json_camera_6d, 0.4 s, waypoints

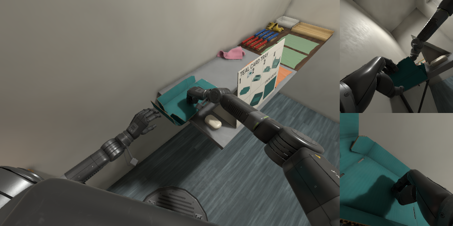R 114 -64 794, -15 42 89, -61 -75 25, 0, tips 12 45 120, 23 50 126, 3 51 125, -13 51 122, -27 53 110. L -63 36 646, 62 -19 76, -35 80 48, 48, tips 15 -15 125, 21 -78 125, 4 -79 126, -12 -79 122, -28 -81 109. Base. Head 14 52. Camera 1412, 0 -60 -80
{"right": {"position": [0.114, -0.064, 0.794], "rotation": [-0.777, 0.509, -0.370, -0.611, -0.751, 0.251], "gripper": 0.000, "thumb": [0.012, 0.045, 0.120], "index": [0.023, 0.050, 0.126], "middle": [0.003, 0.051, 0.125], "ring": [-0.013, 0.051, 0.122], "little": [-0.027, 0.053, 0.110]}, "left": {"position": [-0.063, 0.036, 0.646], "rotation": [0.704, 0.567, -0.428, -0.352, 0.802, 0.484], "gripper": 0.048, "thumb": [0.015, -0.015, 0.125], "index": [0.021, -0.078, 0.125], "middle": [0.004, -0.079, 0.126], "ring": [-0.012, -0.079, 0.122], "little": [-0.028, -0.081, 0.109]}, "base": [0.000, 0.000, 0.000], "head": [0.245, 0.909]}

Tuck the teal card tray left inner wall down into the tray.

{"right": {"position": [0.113, -0.060, 0.795], "rotation": [-0.777, 0.506, -0.375, -0.612, -0.746, 0.261], "gripper": 0.000, "thumb": [0.011, 0.041, 0.121], "index": [0.022, 0.051, 0.126], "middle": [0.003, 0.053, 0.126], "ring": [-0.013, 0.052, 0.122], "little": [-0.027, 0.054, 0.110]}, "left": {"position": [-0.065, 0.036, 0.647], "rotation": [0.704, 0.567, -0.429, -0.355, 0.803, 0.479], "gripper": 0.049, "thumb": [0.015, -0.015, 0.125], "index": [0.021, -0.079, 0.125], "middle": [0.004, -0.079, 0.126], "ring": [-0.012, -0.079, 0.122], "little": [-0.027, -0.081, 0.109]}, "base": [0.000, 0.000, 0.000], "head": [0.246, 0.909]}
